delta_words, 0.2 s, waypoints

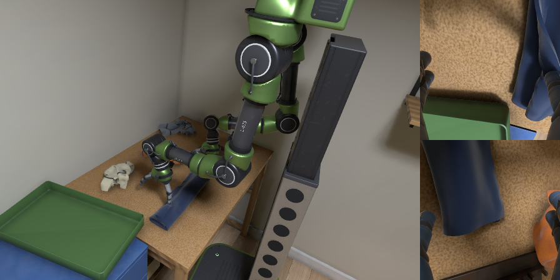R 48 845 1107, -42 90 -9, -81 -33 48, 126, tips 0 -73 146, 12 72 147, -12 72 147. L -127 853 914, -21 97 12, 84 24 -48, 126, tips 0 73 146, 12 -72 147, -12 -72 147. Base. Camera 939, 7 52 85, 99 -13 0

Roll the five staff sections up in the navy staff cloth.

R left 9 down 3 near 18 tipaway 4 cw 2 tipright 6t500500500i500500500m500501500 L right 17 up 2 near 8t500500500i500500500m500500500 B500500500
